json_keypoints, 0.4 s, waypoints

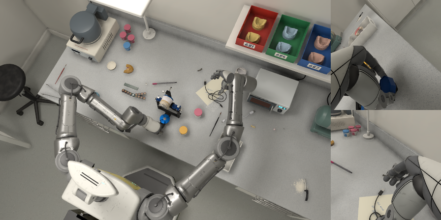R 800 -211 170, -32 34 -89, 78 62 -4, 82, tips 11 2 134, 25 100 136, 7 100 135, -11 100 132. L 453 11 50, 16 -1 -99, 4 100 0, 16, tips 16 -32 133, 16 -79 135, 7 -48 68, -11 -46 60. Base. Camera 210 -364 1599, 23 23 -95, 43 -90 -12
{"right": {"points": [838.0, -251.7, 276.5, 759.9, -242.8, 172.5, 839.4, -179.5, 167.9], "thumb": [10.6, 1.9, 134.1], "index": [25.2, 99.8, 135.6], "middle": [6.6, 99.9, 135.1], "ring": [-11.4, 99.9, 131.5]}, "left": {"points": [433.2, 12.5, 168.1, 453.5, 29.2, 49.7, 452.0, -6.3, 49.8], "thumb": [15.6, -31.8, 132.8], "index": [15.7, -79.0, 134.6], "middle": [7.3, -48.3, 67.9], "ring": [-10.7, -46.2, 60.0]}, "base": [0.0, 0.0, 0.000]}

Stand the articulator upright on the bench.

{"right": {"points": [838.1, -251.8, 275.9, 759.8, -242.9, 172.1, 839.5, -179.4, 167.5], "thumb": [10.5, 2.0, 134.1], "index": [25.4, 99.7, 135.5], "middle": [6.6, 100.2, 135.1], "ring": [-11.3, 100.0, 131.5]}, "left": {"points": [427.3, 13.1, 150.4, 448.5, 22.2, 32.2, 447.5, 1.9, 32.2], "thumb": [16.6, -69.8, 115.8], "index": [25.2, -24.9, 108.5], "middle": [7.3, -48.1, 67.9], "ring": [-10.7, -45.4, 60.6]}, "base": [0.2, 0.0, 0.000]}
